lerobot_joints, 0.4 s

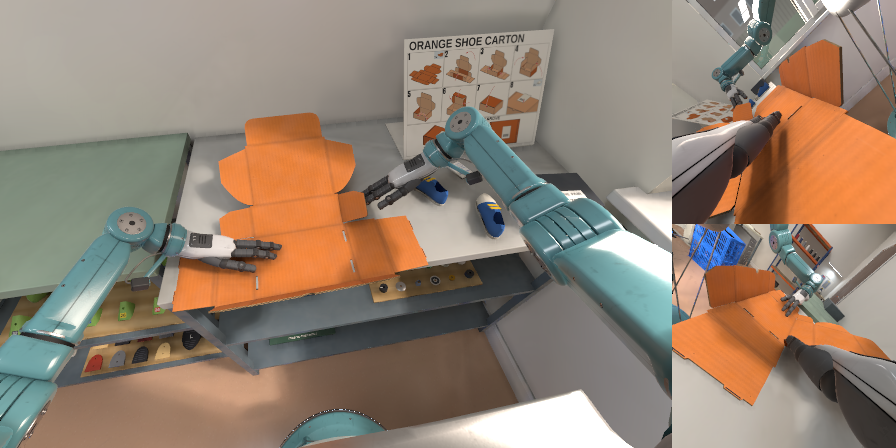R joints 59 26 -31 51 78 -86 -82, 577 -239 824, 2 5 -100, 6 100 5, 27, tips 55 104 74, 26 141 101, 5 150 106. L joints 39 27 -30 73 84 -75 -77, 496 156 767, 2 -21 -98, -4 98 -21, 29, tips 55 -104 74, 27 -142 96, 4 -154 101. Torso joints 282. Base. Head -10 52. Camera 151 -13 1330, 61 -11 -79, -17 -99 0
{"right_j1.pos": 59.1, "right_j2.pos": 25.6, "right_j3.pos": -30.8, "right_j4.pos": 50.6, "right_j5.pos": 78.4, "right_j6.pos": -86.1, "right_j7.pos": -82.5, "right_grip.pos": 28, "right_thumb_x.pos": 55.0, "right_thumb_y.pos": 103.7, "right_thumb_z.pos": 74.5, "right_index_x.pos": 25.6, "right_index_y.pos": 140.5, "right_index_z.pos": 100.7, "right_middle_x.pos": 4.6, "right_middle_y.pos": 150.1, "right_middle_z.pos": 106.3, "left_j1.pos": 38.9, "left_j2.pos": 27.3, "left_j3.pos": -30.3, "left_j4.pos": 73.3, "left_j5.pos": 83.7, "left_j6.pos": -75.4, "left_j7.pos": -76.9, "left_grip.pos": 31, "left_thumb_x.pos": 55.2, "left_thumb_y.pos": -104.0, "left_thumb_z.pos": 73.9, "left_index_x.pos": 27.3, "left_index_y.pos": -142.3, "left_index_z.pos": 96.1, "left_middle_x.pos": 4.0, "left_middle_y.pos": -154.4, "left_middle_z.pos": 100.8, "t1.pos": 282.4, "forward.pos": 0.0, "left.pos": 0.0, "turn_left.pos": 0.0, "pan.pos": -9.9, "tilt.pos": 52.0}

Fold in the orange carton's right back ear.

{"right_j1.pos": 53.2, "right_j2.pos": 27.2, "right_j3.pos": -30.7, "right_j4.pos": 68.6, "right_j5.pos": 78.3, "right_j6.pos": -87.2, "right_j7.pos": -70.0, "right_grip.pos": 29, "right_thumb_x.pos": 55.0, "right_thumb_y.pos": 103.7, "right_thumb_z.pos": 74.5, "right_index_x.pos": 26.9, "right_index_y.pos": 143.3, "right_index_z.pos": 96.3, "right_middle_x.pos": 4.6, "right_middle_y.pos": 153.2, "right_middle_z.pos": 102.2, "left_j1.pos": 39.6, "left_j2.pos": 27.1, "left_j3.pos": -32.2, "left_j4.pos": 72.9, "left_j5.pos": 80.5, "left_j6.pos": -75.5, "left_j7.pos": -75.1, "left_grip.pos": 16, "left_thumb_x.pos": 55.3, "left_thumb_y.pos": -103.7, "left_thumb_z.pos": 74.6, "left_index_x.pos": 28.2, "left_index_y.pos": -145.1, "left_index_z.pos": 93.5, "left_middle_x.pos": 4.5, "left_middle_y.pos": -134.1, "left_middle_z.pos": 119.1, "t1.pos": 281.9, "forward.pos": 0.0, "left.pos": -0.2, "turn_left.pos": 0.0, "pan.pos": -9.8, "tilt.pos": 52.0}
